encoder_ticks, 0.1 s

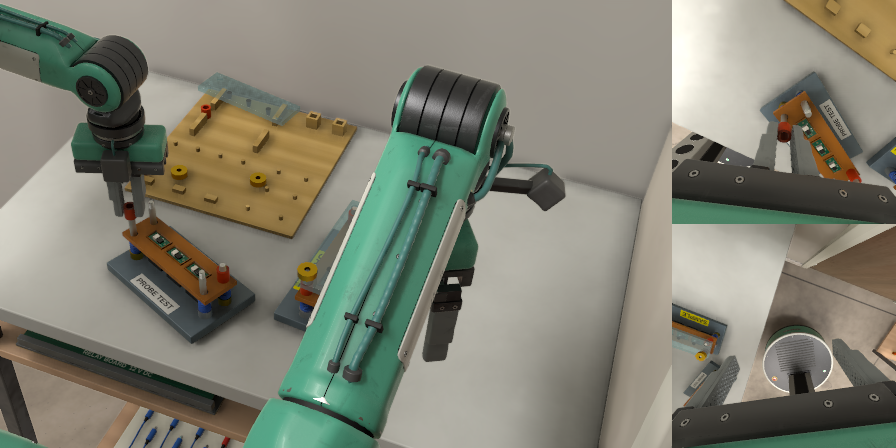R joints 49 5 -50 89 43 -115 58, 578 11 301, 0 0 -100, 0 -100 0, 110. L joints -30 48 -4 126 38 -84 109, 285 386 112, 0 -1 -100, 99 -15 0, 16. Torso joints 856. Base. Camera 384 -531 917, 14 72 -68, 99 -15 5
2609,2108,1477,3061,2541,735,2704,110,1704,2598,2008,3478,2483,1096,3293,16,856,0,0,2048

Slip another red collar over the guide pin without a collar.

2609,2108,1477,3061,2541,735,2704,110,1707,2595,1998,3466,2476,1107,3291,11,856,0,0,2048
